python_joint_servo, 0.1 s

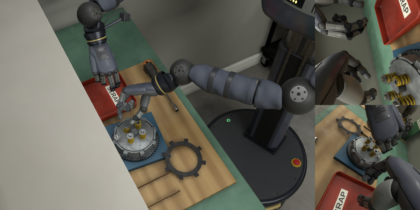R joints 16 59 -16 86 92 -70 -60, 488 -396 135, 0 0 -100, 50 87 0, 29, tips 15 25 125, 23 68 125, 6 69 126, -10 40 66, -22 39 59. L joints 56 -16 -88 60 3 -44 5, 568 -263 141, 76 10 -65, -15 99 -2, 11, tips 15 -28 124, 15 -65 125, 7 -43 74, -10 -40 66, -21 -39 59. Torso joints 859. Base. Camera 999 203 1117, -44 -36 -82, -63 78 0
right.servo_j([0.287, 1.029, -0.283, 1.508, 1.603, -1.226, -1.051])
right.gripper.move(0.029)
right.move_thumb(0.015, 0.025, 0.125)
right.move_index(0.023, 0.068, 0.125)
right.move_middle(0.006, 0.069, 0.126)
right.move_ring(-0.010, 0.040, 0.066)
right.move_little(-0.022, 0.039, 0.059)
left.servo_j([0.975, -0.272, -1.540, 1.042, 0.049, -0.775, 0.084])
left.gripper.move(0.011)
left.move_thumb(0.015, -0.028, 0.124)
left.move_index(0.015, -0.065, 0.125)
left.move_middle(0.007, -0.043, 0.074)
left.move_ring(-0.010, -0.040, 0.066)
left.move_little(-0.021, -0.039, 0.059)
torso.move(0.859)
base.move(0.000, 0.000, 0.000)

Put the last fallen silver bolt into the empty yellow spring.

right.servo_j([0.287, 1.029, -0.284, 1.510, 1.602, -1.226, -1.049])
right.move_index(0.023, 0.068, 0.126)
right.move_little(-0.021, 0.039, 0.059)
left.servo_j([0.972, -0.244, -1.516, 1.091, 0.078, -0.793, 0.092])
left.gripper.move(0.012)
left.move_index(0.015, -0.066, 0.125)
